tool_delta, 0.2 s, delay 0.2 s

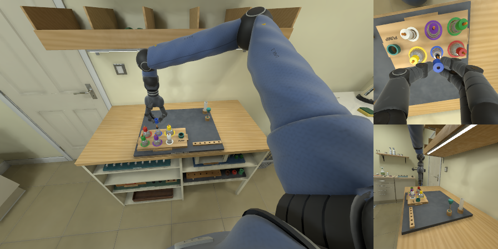R -191 506 624, -4 100 0, -99 -4 13, 13, tips 0 -16 175, 15 20 178, -15 20 177. Base. Head -20 41. Camera 673, 0 66 75, 100 0 0

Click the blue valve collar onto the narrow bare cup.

R501504532499500500487t500524487i500478491m500479492 B500500500
